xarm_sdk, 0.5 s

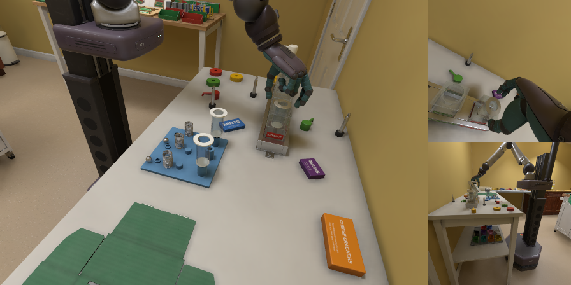R 620 -133 1013, 4 -1 -100, 98 -21 4, 60, tips 15 9 124, 23 84 126, 6 85 125, -10 41 66, -22 39 60. Base. Camera 582 -708 1289, -18 76 -63, 96 28 7
arm.set_servo_cartesian([620.0, -132.7, 1013.0, 177.5, -0.2, 78.0])
arm.set_gripper_position(535)
arm.move_thumb(15.0, 8.9, 124.2)
arm.move_index(23.4, 84.0, 125.7)
arm.move_middle(6.4, 84.7, 125.2)
arm.move_ring(-9.8, 40.6, 65.5)
arm.move_little(-21.8, 39.3, 59.7)
base.move(0.0, 0.0, 0.0)

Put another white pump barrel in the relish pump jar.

arm.set_servo_cartesian([542.7, -230.9, 1026.6, 178.7, -0.2, 77.9])
arm.set_gripper_position(536)
arm.move_thumb(15.2, 8.8, 124.1)
arm.move_middle(6.4, 84.5, 125.1)
arm.move_ring(-9.9, 40.6, 65.3)
arm.move_little(-21.6, 39.3, 59.8)
base.move(-0.2, 0.2, 0.0)
